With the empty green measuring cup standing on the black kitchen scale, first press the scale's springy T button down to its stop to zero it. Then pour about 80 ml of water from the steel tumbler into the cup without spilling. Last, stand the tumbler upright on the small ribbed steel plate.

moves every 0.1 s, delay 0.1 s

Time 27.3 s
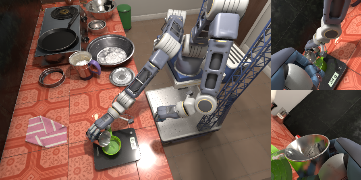C552 R455682323457576451442436450055t514506605i518574605m503574605r489573602e538620408 L525659334476597501597524495000t518463567i514460605m506464562r492467556e570558380

R502498501502500503500
R503497500501500504500
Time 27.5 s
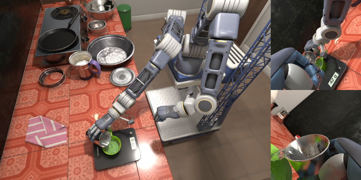C552 R455682323455576453444435448055t514506605i518574605m503574605r489573602e540621408 L525659334476597501597524495000t518463567i514460605m506464562r492467556e570558380

R503497500501500504500
R502497501502500504500
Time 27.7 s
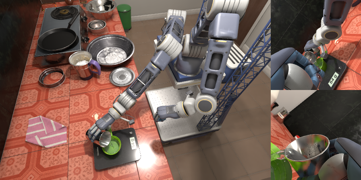C552 R456682323454575453446434448055t514506605i518574605m503574605r489573602e540621407 L525659334476597501597524495000t518463567i514460605m506464562r492467556e570558380

R502497501502500504500
R503497500501500503500
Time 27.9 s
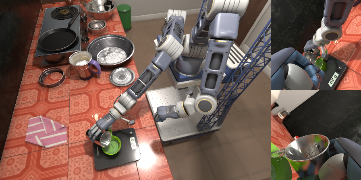C552 R456681323452575455447434447055t514506605i518574605m503574605r489573602e541622407 L525659334476597501597524495000t518463567i514460605m506464562r492467556e570558380

R500499501499500498500
R495502503495500490500
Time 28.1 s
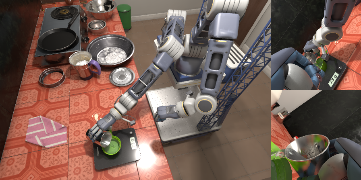C552 R456681323450574455449433446055t514506605i518574605m503574605r489573602e543622407 L525659334476597501597524495000t518463567i514460605m506464562r492467556e570558380

R493502505493500484500
R495501504492500482500
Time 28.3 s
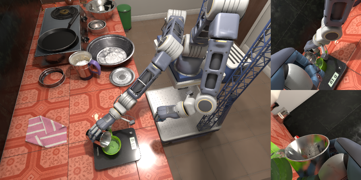C552 R455682323457576452443436449055t514506605i518574605m503574605r489573602e537619409 L525659334476597501597524495000t518463567i514460605m506464562r492467556e570558380

R497499503492500482500
R498497502492500483500
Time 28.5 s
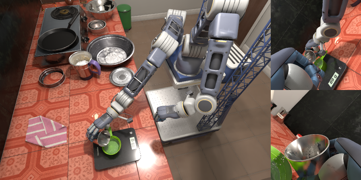C552 R454683324465578448436440452055t514506605i518574605m503574605r489573602e534618410 L525659334476597501597524495000t518463567i514460605m506464562r492467556e570558380

R499496502493500487500
hold
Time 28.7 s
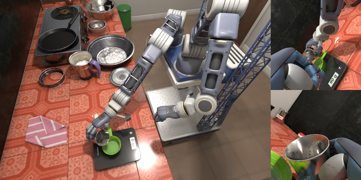C552 R454682324477578442428446457055t514506605i518574605m503574605r489573602e527615414 L525659334476597501597524495000t518463567i514460605m506464562r492467556e570558380

hold
hold
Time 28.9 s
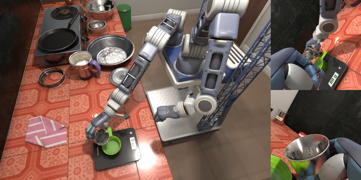C552 R454682324479578441426448457055t514506605i518574605m503574605r489573602e526614414 L525659334476597501597524495000t518463567i514460605m506464562r492467556e570558380

hold
hold
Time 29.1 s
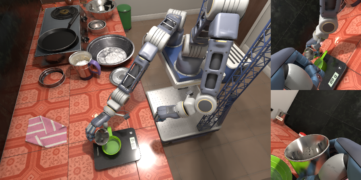C552 R454682324479578441426448457055t514506605i518574605m503574605r489573602e526614414 L525659334476597501597524495000t518463567i514460605m506464562r492467556e570558380

hold
hold
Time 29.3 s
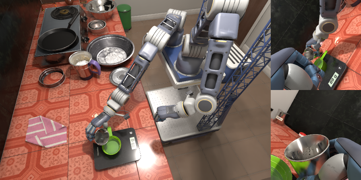C552 R454682324479578441426448457055t514506605i518574605m503574605r489573602e526614414 L525659334476597501597524495000t518463567i514460605m506464562r492467556e570558380

hold
hold
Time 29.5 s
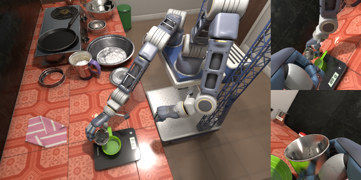C552 R454682324479578441426448457055t514506605i518574605m503574605r489573602e526614414 L525659334476597501597524495000t518463567i514460605m506464562r492467556e570558380

hold
hold
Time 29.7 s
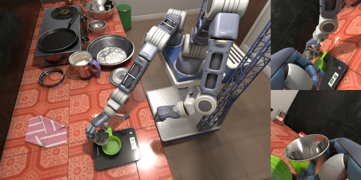C552 R454682324479578441426448457055t514506605i518574605m503574605r489573602e526614414 L525659334476597501597524495000t518463567i514460605m506464562r492467556e570558380

hold
hold
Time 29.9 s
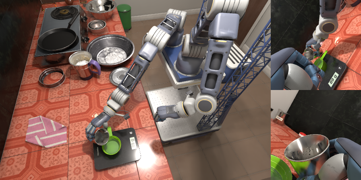C552 R454682324479578441426448457055t514506605i518574605m503574605r489573602e526614414 L525659334476597501597524495000t518463567i514460605m506464562r492467556e570558380

hold
hold
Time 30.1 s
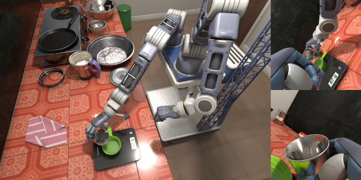C552 R454682324479578441426448457055t514506605i518574605m503574605r489573602e526614414 L525659334476597501597524495000t518463567i514460605m506464562r492467556e570558380

R500497501499500498500 L508498497500498500500
R499494502498500495500 L518496493500495500500
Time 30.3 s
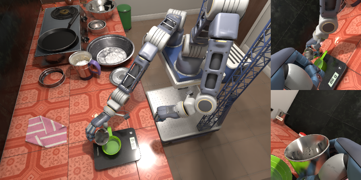C552 R454682324479578441426448457055t514506605i518574605m503574605r489573602e526614414 L525659334476597501597524495000t518463567i514460605m506464562r492467556e570558380

R496491504496500492500 L531494487500491500500
R495490506495501490500 L542493483500488500500
